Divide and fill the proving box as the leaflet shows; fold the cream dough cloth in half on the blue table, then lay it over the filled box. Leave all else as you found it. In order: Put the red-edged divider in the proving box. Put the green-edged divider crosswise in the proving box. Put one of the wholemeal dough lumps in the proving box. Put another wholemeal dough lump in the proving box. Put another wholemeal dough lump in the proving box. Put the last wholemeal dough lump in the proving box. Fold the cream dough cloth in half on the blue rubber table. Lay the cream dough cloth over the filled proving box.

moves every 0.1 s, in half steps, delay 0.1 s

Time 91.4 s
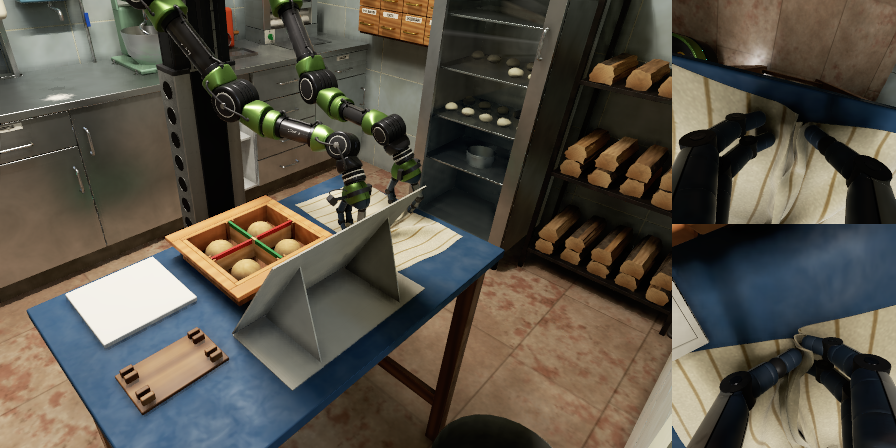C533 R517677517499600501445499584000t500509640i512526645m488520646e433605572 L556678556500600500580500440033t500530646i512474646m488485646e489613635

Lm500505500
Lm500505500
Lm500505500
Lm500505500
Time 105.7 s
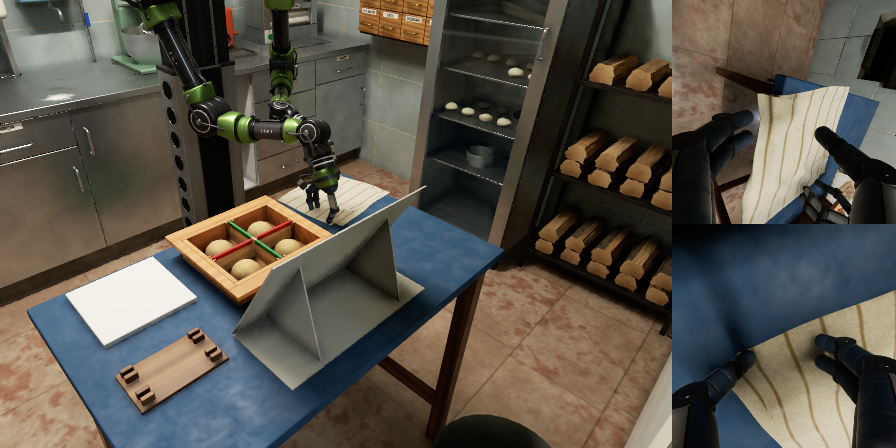C533 R495677542494599509443489581059t500463645i512539646m488539646e410623586 L497671612553577463563436457062t500540645i512461647m488461647e451620724

Rt500491501
R500504500501500502500
hold
Rt500491500
R502504499
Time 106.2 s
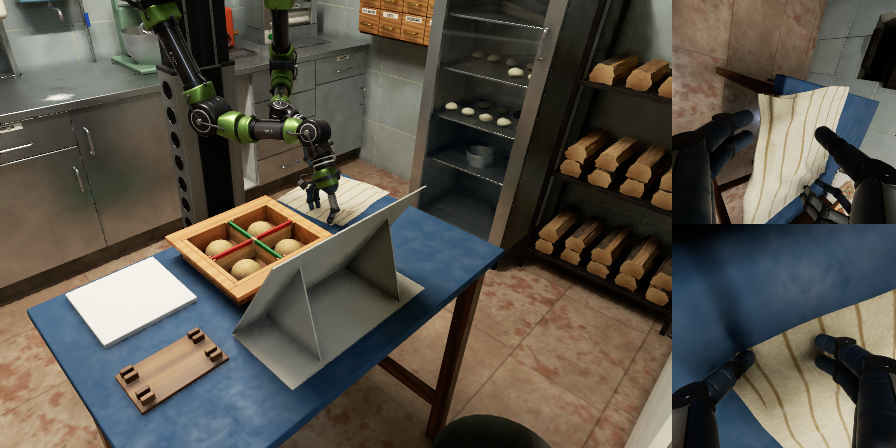C533 R496677542494599509443489581060t500462646i512539646m488539646e410623586 L497671612553576463563436457062t500540645i512461647m488461647e451620724

R507504496
R512504495t500491500
R513504494
R512500495
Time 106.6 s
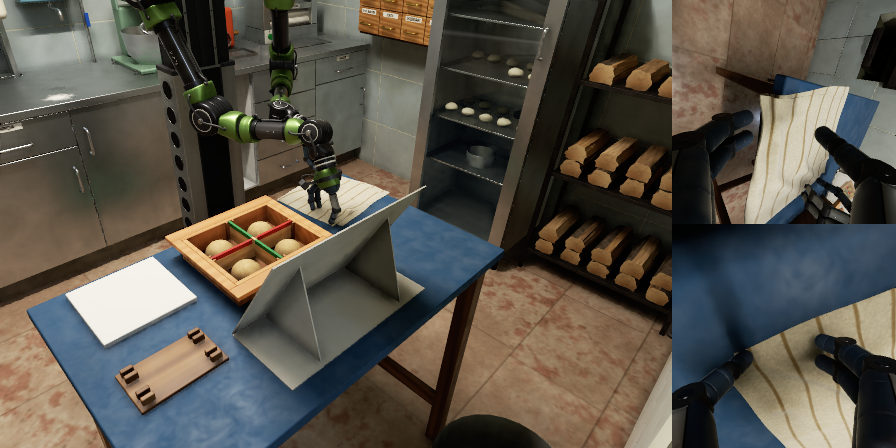C533 R497677542493599509443489581062t500459645i512539646m488539646e411623586 L497671612553576463563436457062t500540645i512461647m488461647e451620724

R507494496
R500480503500500500500
R489458509497500497500t500496500
R469446529487500490500t500502500
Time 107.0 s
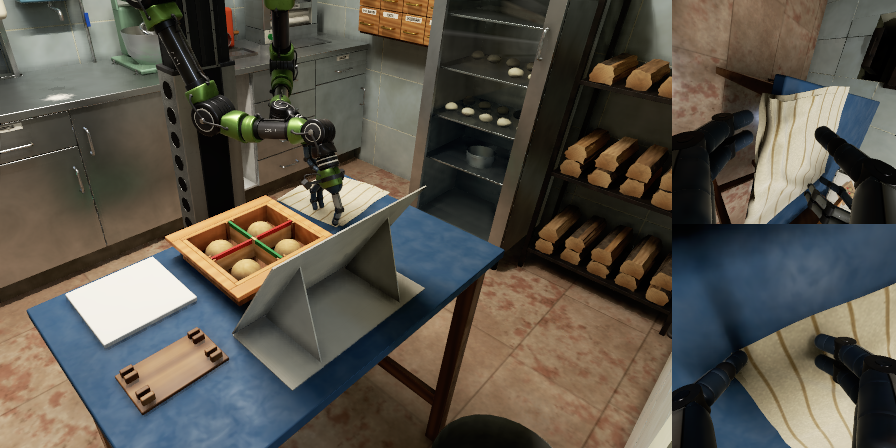C533 R498676541493599509443489581069t500453646i512539646m488539646e413622585 L497671612553577463563436457062t500540645i512461647m488461647e451620724

R441452558473500481500t500506500
R418464583461500473500t500507500
R403474598453500466500
R396478604448500463500
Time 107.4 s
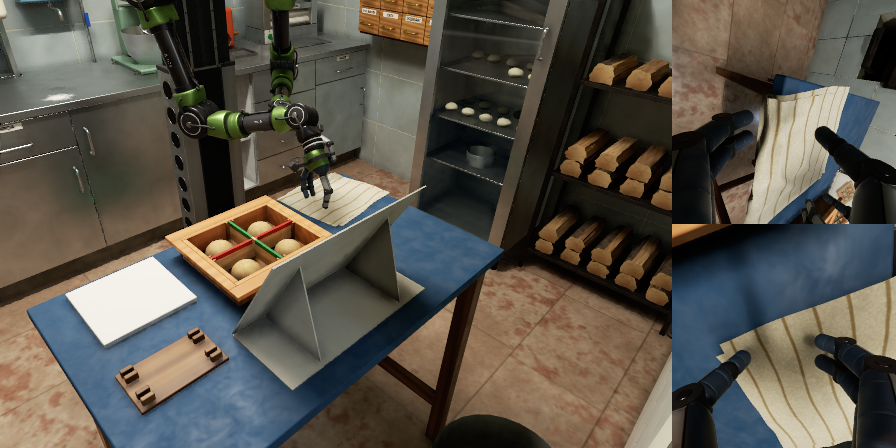C533 R489669550504600493443508582063t500458646i512539646m488539646e399628593 L497671612553577463563436457062t500540645i512461647m488461647e451620724

R395482605445500463500
R400490601448498463500
R406502596449498465500
R418518583457498468500
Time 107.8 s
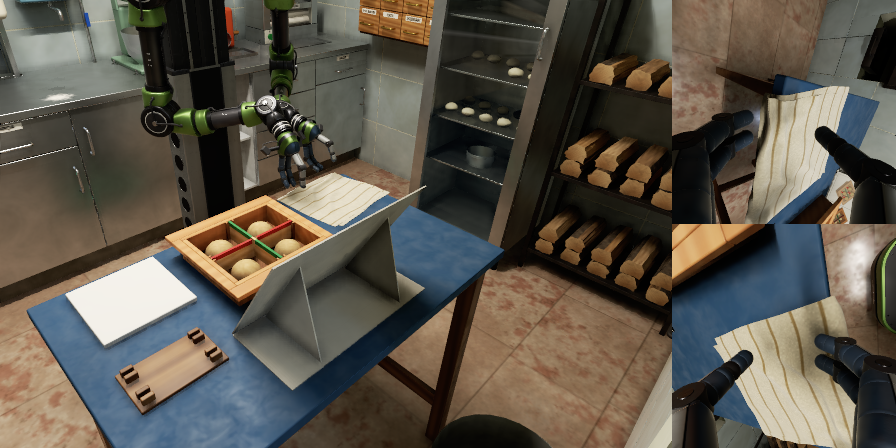C533 R473666567524590464448543574062t500460646i512539646m488539646e368631602 L497671612553577463563436457062t500540645i512461647m488461647e451620724

R435532566465498474500
R457532545477498483500
R477522525487498490500
hold
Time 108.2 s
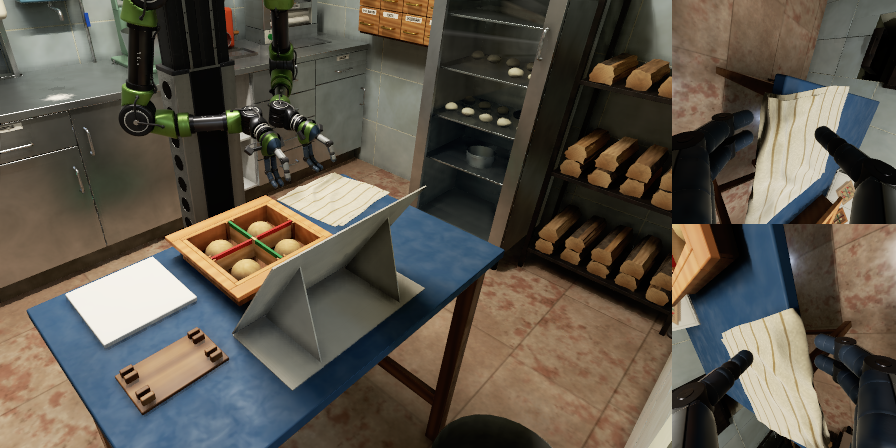C533 R463670577536577448455563563062t500460646i512539646m488539646e352629597 L496671612553577463563436457062t500540645i512461647m488461647e451620724

R497504503499500498500
hold
hold
R498522501 L498524501
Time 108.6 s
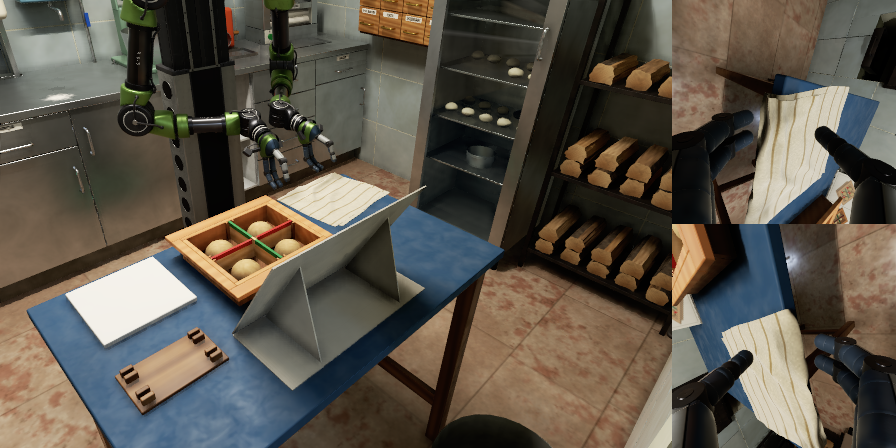C533 R462671577537576447456565562062t500460646i512539646m488539646e351628595 L497671612553577463563436457062t500540645i512461647m488461647e451620724

R500546500 L497548500
R502566499 L500566497
R505568493503500500500 L505568493
R515552484 L517550483
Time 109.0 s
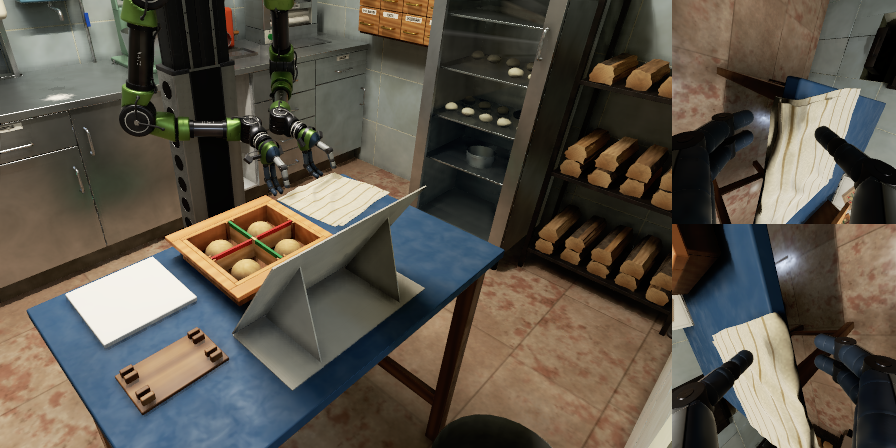C533 R463678577537576447456565562062t500460646i512539646m488539646e352629596 L497678612553576463563436457062t500540645i512461647m488461647e451621723

R525530474 L525530474
R532512467 L532512467
R531504466 L534504466
R523500475 L525498476
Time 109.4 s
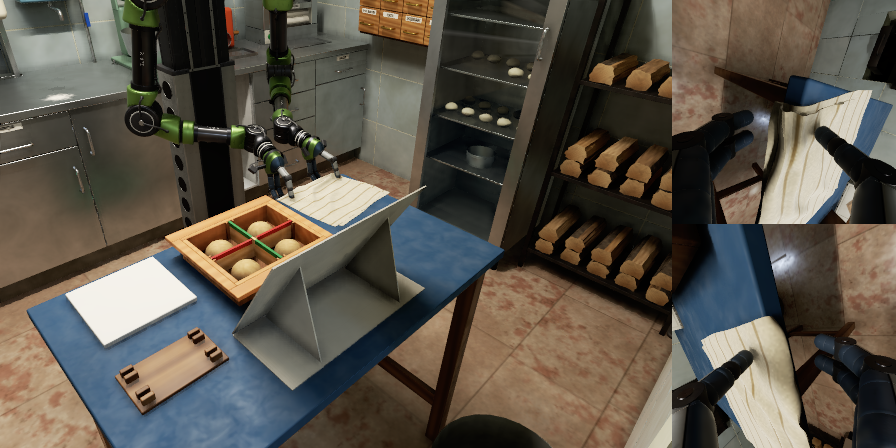C533 R467684573537577448456564563062t500460646i512539646m488539646e356630598 L501684608553577463563436456062t500540645i512461647m488461647e449624717

L512498487
hold
hold
hold
